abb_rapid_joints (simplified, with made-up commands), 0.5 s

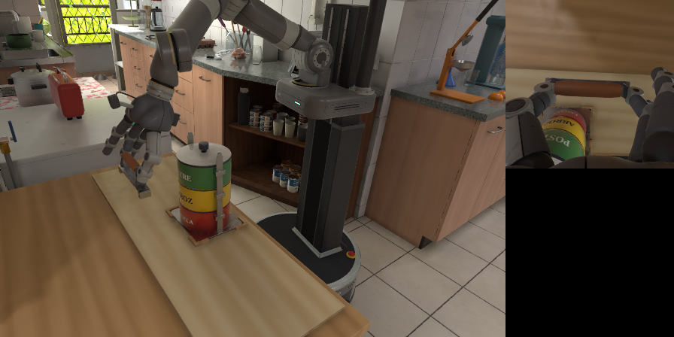R joints 4 59 56 74 127 -64 -18, 772 319 175, 42 7 -90, 16 -99 0, 86, tips 0 -59 176, 30 102 173, 0 51 178, -30 104 172. Torso joints 790. Camera 861 1076 559, -42 -78 -46, -89 45 4
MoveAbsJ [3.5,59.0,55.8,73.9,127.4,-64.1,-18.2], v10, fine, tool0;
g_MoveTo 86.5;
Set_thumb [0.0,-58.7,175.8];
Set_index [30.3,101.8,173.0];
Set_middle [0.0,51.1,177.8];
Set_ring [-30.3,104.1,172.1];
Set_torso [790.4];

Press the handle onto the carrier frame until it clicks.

MoveAbsJ [6.2,46.4,60.1,84.3,135.4,-68.3,-12.7], v300, fine, tool0;
g_MoveTo 72.0;
Set_thumb [0.0,-18.8,168.9];
Set_index [30.3,94.6,176.4];
Set_middle [0.0,-6.2,158.9];
Set_ring [-30.3,96.8,175.4];
